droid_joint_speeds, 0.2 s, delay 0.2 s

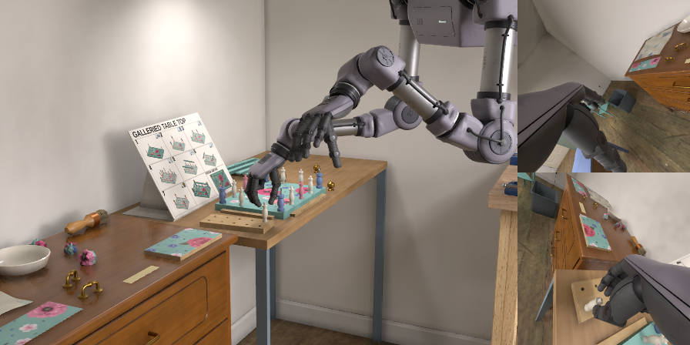R joints -4 0 92 8 -52 -13, 453 -254 79, 0 0 -100, 98 18 0, 24, tips 15 27 124, 22 66 126, 5 66 125, -11 40 66, -27 38 59. L joints 0 8 130 155 87 -164, 466 288 316, 12 34 -93, -88 -40 -26, 96, tips 15 12 123, 26 -105 124, 5 -106 125, -16 -106 122, -40 -102 103. Torso joints 667. Base. Camera 866 1571 604, -21 -95 -23, -98 22 -1

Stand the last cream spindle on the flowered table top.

[0.00, 0.00, -0.03, 0.00, 0.03, -0.01, 0.75, 0.000, 0.000, 0.000, 0.000, 0.000, 0.000, 0.000, 0.000, 0.000, 0.000, 0.000, 0.000, 0.000, 0.000, 0.000, 0.00, 0.00, 0.00, 0.00, 0.00, 0.00, 0.00, 0.000, 0.000, 0.000, 0.000, 0.000, 0.000, 0.000, 0.000, 0.000, 0.000, 0.000, 0.000, 0.000, 0.000, 0.000, 0.000, 0.000, 0.000, 0.00]
